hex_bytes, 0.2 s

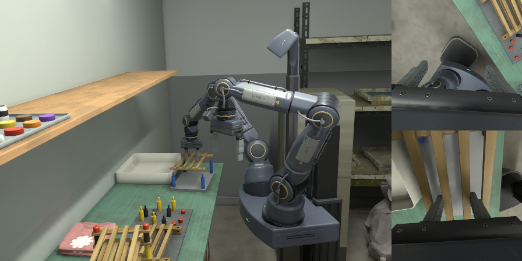R -47 657 1992, 1 100 0, 97 -1 -22, 49. L 89 383 1213, 0 100 0, -62 0 79, 110. Base. Camera 793, -1 24 97, 100 4 0

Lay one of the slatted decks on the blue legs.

813802844800800800A51800800800800800800000800800800
